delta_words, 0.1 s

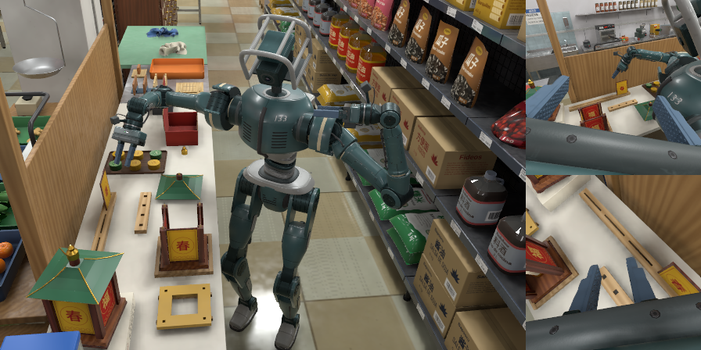R -470 891 1414, -22 77 -60, -93 2 36, 34. L 195 606 1291, -98 7 21, 22 32 92, 110. Base. Camera 1154, 2 55 84, 100 -4 0

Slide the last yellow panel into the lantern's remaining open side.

R left 36 down 11 away 38 ccw 9 tipleft 1 L right 0 B500500500
